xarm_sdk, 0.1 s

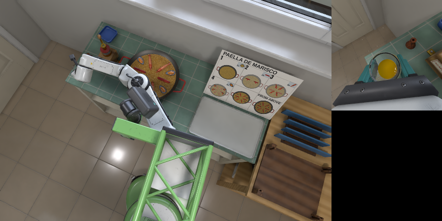R 687 690 868, 32 59 -74, 88 -48 0, 58. Base. Camera 306 27 2004, 25 9 -96, 31 -95 0
arm.set_servo_cartesian([687.1, 690.4, 868.3, 179.8, -42.0, 61.3])
arm.set_gripper_position(528)
base.move(0.0, 0.0, 0.0)

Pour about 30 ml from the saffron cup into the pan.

arm.set_servo_cartesian([697.9, 657.2, 882.8, 179.9, -41.9, 61.3])
arm.set_gripper_position(440)
base.move(0.0, -0.1, 0.0)
